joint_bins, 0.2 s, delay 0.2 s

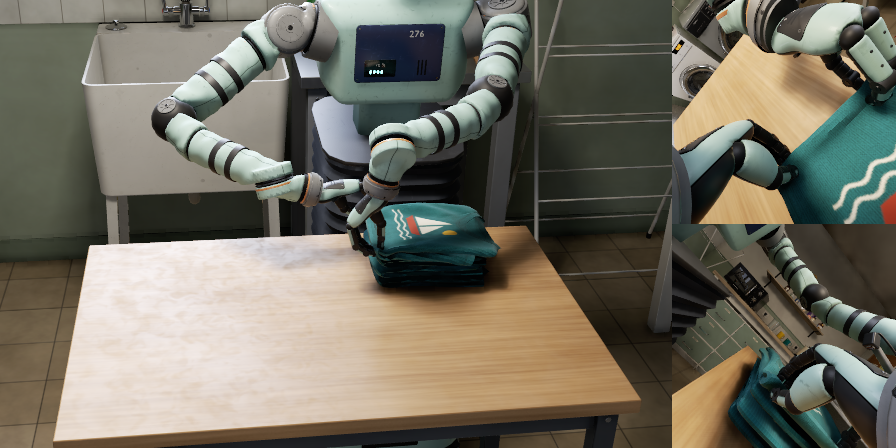R joints 33 59 -43 108 143 -51 -66, 393 -107 80, 0 58 -82, 0 82 58, 4, tips 13 33 103, 18 50 104, 3 50 105. L joints 87 1 -61 42 104 -93 -8, 520 -110 80, 0 39 -92, 0 92 39, 3, tips 13 -32 104, 17 -48 105, 4 -48 105. Torso joints 239. Base. Camera 2077 -398 941, -88 12 -46, 13 99 2

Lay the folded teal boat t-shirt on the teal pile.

134 131 123 131 121 130 136 0 127 119 131 128 133 130 128 132 129 124 133 130 138 127 133 127 39 128 136 130 128 122 129 128 124 129 128 128 128 128
